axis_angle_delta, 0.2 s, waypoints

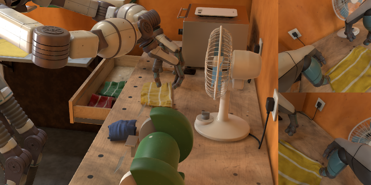R 792 -62 951, 1 -7 -100, 99 12 0, 43, tips 21 26 153, 30 90 155, 6 90 155. L 773 147 931, -2 -18 -98, -99 15 -1, 48, tips 21 -24 153, 30 -92 155, 6 -92 155. Base. Camera 956 -1598 1614, -16 89 -42, 98 18 1

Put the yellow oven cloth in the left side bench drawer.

right position: -0.9 -1.4 0.8; rotation: 0.70 0.07 0.71 0.7; gripper: 4.4; thumb: 0.0 0.0 0.0; index: 0.0 0.0 0.0; middle: 0.0 -0.1 0.0
left position: -0.1 -0.3 0.5; gripper: 5.0; thumb: 0.0 0.1 0.0; index: 0.0 -0.1 0.0; middle: 0.0 -0.1 0.0
base: 0.0 0.0 0.0
